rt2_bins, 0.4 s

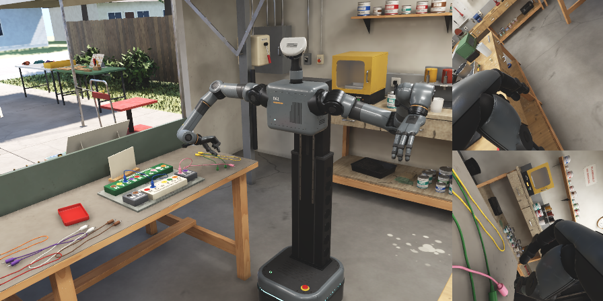R 166 -473 94, -34 51 -79, -94 -9 34, 9, tips 17 28 124, 25 64 125, 6 43 74, -13 40 67. L 332 635 360, 0 0 -100, -100 0 0, 96, tips 17 13 122, 29 -106 123, 6 -107 125, -18 -107 121. Base. Camera 1761 1093 879, -69 -65 -33, -67 74 -6

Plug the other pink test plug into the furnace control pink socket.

0 102 134 110 161 111 198 231 128 128 128 128 128 128 128 128 128 128 128 128 128 128 128 128 128 128 0 128 128 128 128 128 128 128 128 128 128 128 128 128 128 128
